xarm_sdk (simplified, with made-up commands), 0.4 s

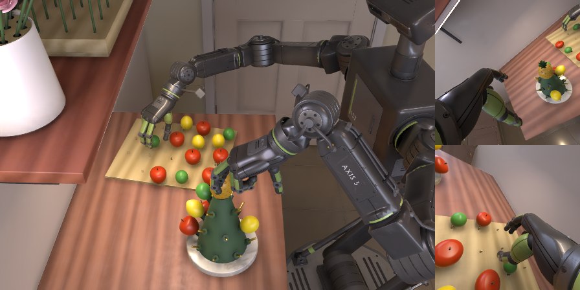R 641 -222 84, 15 18 -97, 79 57 23, 53, tips 15 13 124, 24 81 126, 6 81 125, -10 41 66, -21 39 60. L 471 279 362, 0 0 -100, -96 26 0, 96, tips 15 11 123, 24 -105 124, 6 -105 125, -10 -40 66, -21 -39 60. Base. Camera 623 878 1015, -11 -74 -66, -99 17 -2
right.set_servo_cartesian([640.7, -222.4, 83.7, 166.8, -3.2, 126.6])
right.set_gripper_position(468)
right.move_thumb(14.8, 12.8, 124.5)
right.move_index(23.6, 80.6, 125.8)
right.move_middle(6.5, 80.7, 125.3)
right.move_ring(-9.6, 40.6, 65.6)
right.move_little(-21.0, 38.8, 59.7)
left.set_servo_cartesian([470.9, 279.4, 362.4, 179.8, 0.0, -105.3])
left.set_gripper_position(850)
left.move_thumb(15.0, 11.3, 123.0)
left.move_index(23.9, -105.4, 124.4)
left.move_middle(5.9, -105.4, 125.3)
left.move_ring(-10.2, -40.1, 66.4)
left.move_little(-21.4, -38.8, 59.6)
base.move(0.0, 0.0, 0.0)

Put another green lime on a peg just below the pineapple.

right.set_servo_cartesian([653.0, -280.5, 74.1, 165.1, 0.5, 130.0])
right.set_gripper_position(466)
right.move_thumb(14.9, 12.2, 124.5)
right.move_index(23.5, 80.4, 125.8)
right.move_middle(5.8, 80.6, 125.3)
right.move_ring(-9.6, 40.6, 65.2)
right.move_little(-21.6, 38.7, 59.8)
left.set_servo_cartesian([471.0, 279.2, 362.4, 179.8, 0.0, -105.3])
left.move_thumb(15.0, 12.0, 123.1)
left.move_index(23.6, -105.5, 124.3)
left.move_middle(5.9, -105.2, 125.3)
left.move_ring(-10.2, -40.2, 66.3)
left.move_little(-21.0, -38.8, 59.9)
base.move(0.0, 0.1, 0.0)
